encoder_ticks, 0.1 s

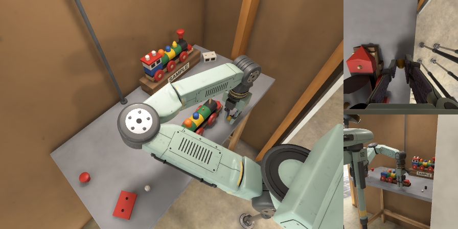R joints -29 107 79 136 71 84 -18, 465 -219 38, 0 0 -100, -100 -1 0, 20. Torso joints 613. Base. Camera 303 227 667, 46 -38 -81, -72 -69 -9
1718,3271,2952,3595,2853,3009,1842,20,613,0,0,2048

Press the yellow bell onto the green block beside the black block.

1667,3291,2861,3584,2774,3058,1880,10,613,0,0,2048
